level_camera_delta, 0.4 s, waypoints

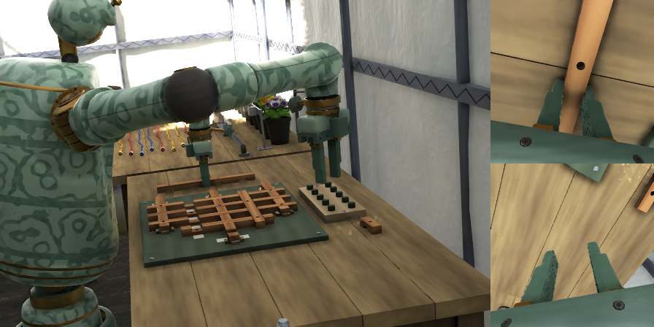R 125 361 1399, 0 100 0, 67 0 74, 37. L -165 513 2048, 0 100 -1, 16 -1 -99, 21. Base. Camera 515, -2 23 97, 99 10 0

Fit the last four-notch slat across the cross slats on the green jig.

R500500500500502500500 L501465492502500500479 B500500500
